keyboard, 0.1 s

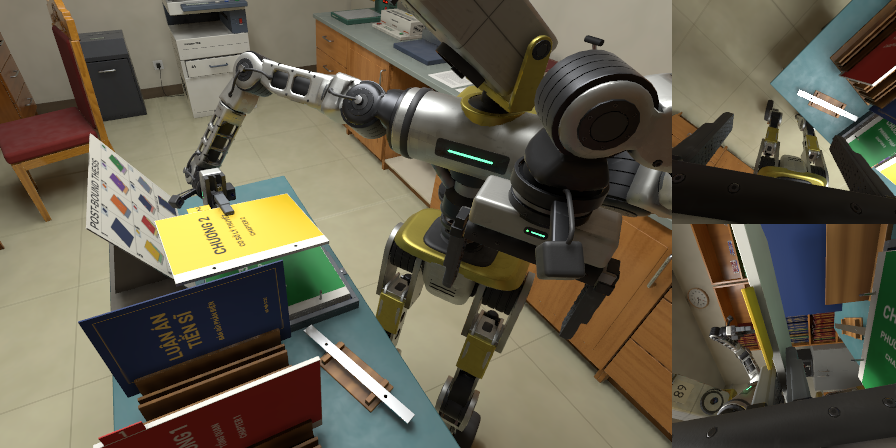R -230 540 680, 52 -6 -85, -6 99 -10, 7. L 180 322 269, 0 100 0, -84 0 54, 110. Base. Camera 755, 0 64 77, 100 -1 0

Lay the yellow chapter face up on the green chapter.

R> d12 f23 w6 i2 e1 x7
